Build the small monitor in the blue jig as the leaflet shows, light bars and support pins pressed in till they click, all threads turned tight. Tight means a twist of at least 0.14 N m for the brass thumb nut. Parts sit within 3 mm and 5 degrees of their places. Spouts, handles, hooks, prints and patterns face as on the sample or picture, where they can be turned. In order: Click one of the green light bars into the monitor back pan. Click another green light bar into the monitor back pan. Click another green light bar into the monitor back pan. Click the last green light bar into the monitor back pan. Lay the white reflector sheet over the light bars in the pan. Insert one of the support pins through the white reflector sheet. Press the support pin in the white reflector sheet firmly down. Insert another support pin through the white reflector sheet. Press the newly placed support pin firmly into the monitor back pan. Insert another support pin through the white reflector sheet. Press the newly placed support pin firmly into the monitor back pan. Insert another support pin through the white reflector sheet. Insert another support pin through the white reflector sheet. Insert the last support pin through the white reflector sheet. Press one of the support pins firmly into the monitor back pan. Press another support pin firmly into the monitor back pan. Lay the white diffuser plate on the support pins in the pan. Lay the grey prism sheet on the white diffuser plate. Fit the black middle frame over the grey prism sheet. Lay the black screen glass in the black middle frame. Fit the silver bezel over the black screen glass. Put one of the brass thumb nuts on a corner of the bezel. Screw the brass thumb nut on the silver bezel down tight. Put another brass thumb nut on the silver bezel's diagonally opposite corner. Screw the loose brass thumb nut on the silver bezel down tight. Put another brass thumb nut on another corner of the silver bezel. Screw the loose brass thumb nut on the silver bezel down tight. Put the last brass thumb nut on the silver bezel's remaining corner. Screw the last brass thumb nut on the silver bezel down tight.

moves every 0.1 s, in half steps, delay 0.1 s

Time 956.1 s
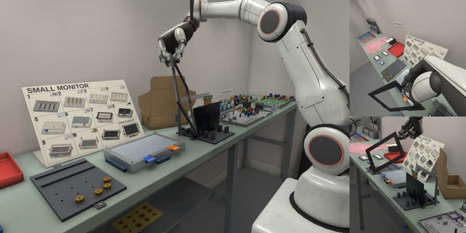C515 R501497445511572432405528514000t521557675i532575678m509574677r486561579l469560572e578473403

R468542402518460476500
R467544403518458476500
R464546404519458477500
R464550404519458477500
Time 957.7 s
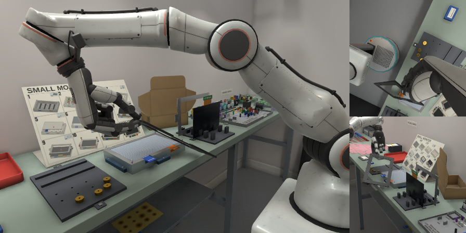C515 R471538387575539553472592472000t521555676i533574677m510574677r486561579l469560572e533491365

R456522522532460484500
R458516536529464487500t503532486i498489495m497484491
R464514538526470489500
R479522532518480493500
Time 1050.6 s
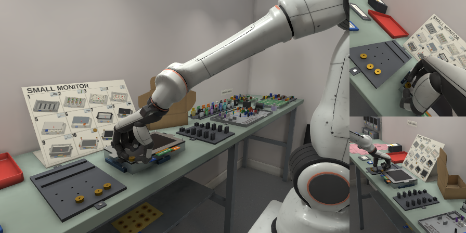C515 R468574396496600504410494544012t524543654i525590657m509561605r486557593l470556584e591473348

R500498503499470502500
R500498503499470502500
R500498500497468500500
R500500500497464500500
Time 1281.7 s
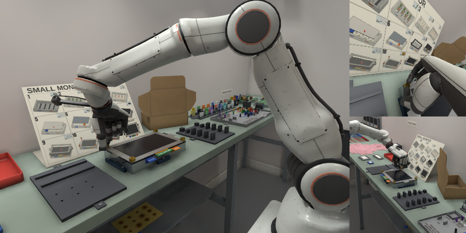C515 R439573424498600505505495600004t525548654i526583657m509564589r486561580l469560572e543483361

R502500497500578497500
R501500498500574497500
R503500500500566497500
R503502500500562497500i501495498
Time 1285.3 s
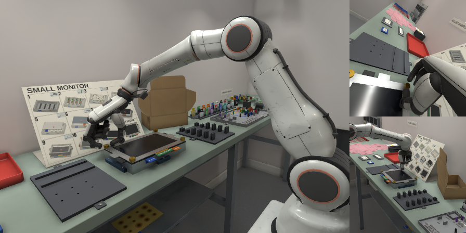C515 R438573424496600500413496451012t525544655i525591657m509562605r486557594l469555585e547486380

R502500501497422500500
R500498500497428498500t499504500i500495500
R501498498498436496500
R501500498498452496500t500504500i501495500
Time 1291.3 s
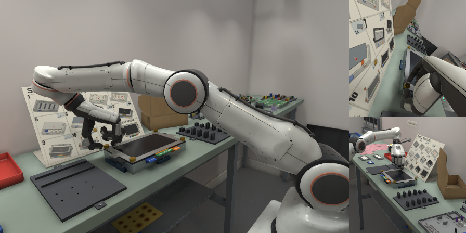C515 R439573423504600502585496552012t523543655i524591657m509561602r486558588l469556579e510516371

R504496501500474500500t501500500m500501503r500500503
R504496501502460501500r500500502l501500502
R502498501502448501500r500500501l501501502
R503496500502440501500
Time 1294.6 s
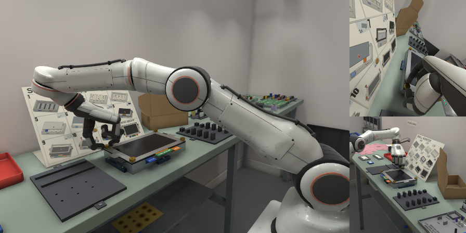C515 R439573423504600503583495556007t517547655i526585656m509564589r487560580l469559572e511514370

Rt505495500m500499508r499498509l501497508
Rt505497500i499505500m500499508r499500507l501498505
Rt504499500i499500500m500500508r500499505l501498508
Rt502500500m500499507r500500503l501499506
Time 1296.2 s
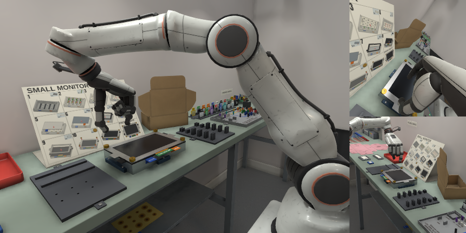C515 R451549419502600503562496579046t521521673i521613676m509562605r486557593l470556584e533489362

R571478478501478498500
R551486485500486497500t500496500
R526496492
R510498497
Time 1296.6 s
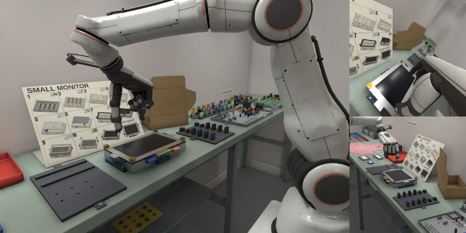C515 R465545414501600504547495588068t522506676i521627678m509562605r486557593l470556584e553478357

hold
R502500501500500500500
hold
hold
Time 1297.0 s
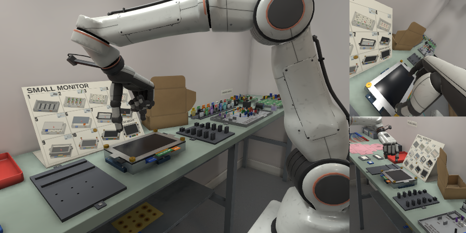C515 R466545414502600505547495588068t522505676i521627678m509562605r486557593l470556584e554478357

hold
hold
hold
hold
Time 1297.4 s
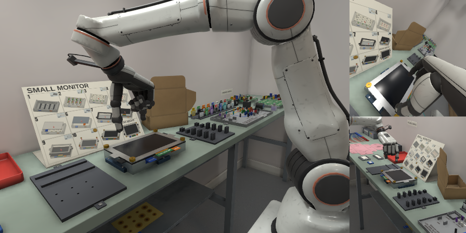C515 R466545414502600504547495588068t522505676i521627678m509562605r486557593l470556584e554478357

hold
hold
hold
hold
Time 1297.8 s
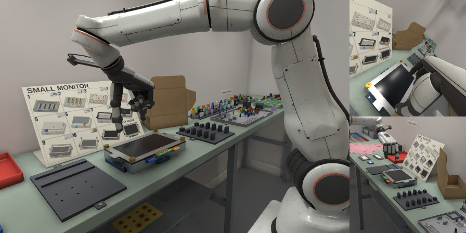C515 R466545414502600504547495588068t522505676i521627678m509562605r486557593l470556584e554478357

done
